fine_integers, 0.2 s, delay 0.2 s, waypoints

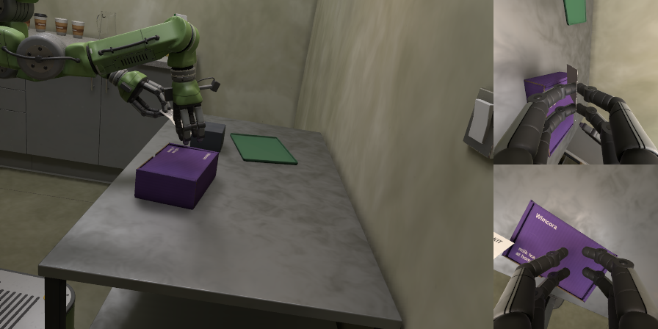R 600 -8 161, 19 10 -98, 51 -86 1, 20, tips 18 -19 146, 18 18 147, -18 18 146, -18 -18 146. L 479 157 176, 88 -1 -47, 47 -1 88, 0, tips 18 6 146, 18 -4 145, -18 -5 145, -18 6 146. Base. Camera 822 -1088 496, -6 94 -34, 98 11 15
59966,-840,16076,-29645,-8164,-3234,2014,1812,-1855,14638,1842,1760,14663,-1842,1791,14626,-1842,-1760,14632,47939,15653,17560,15663,15475,9325,0,1826,636,14558,1842,-430,14493,-1842,-458,14484,-1842,625,14564,0,0,0

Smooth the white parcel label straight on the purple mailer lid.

62224,-2248,15753,-28382,-10549,-3797,2061,1814,-1839,14634,1842,1816,14619,-1842,1824,14637,-1842,-1853,14644,53954,9147,17456,15599,15544,9285,0,1827,-934,13755,1842,1473,13391,-1842,1453,13436,-1842,-1670,13248,-1,36,5
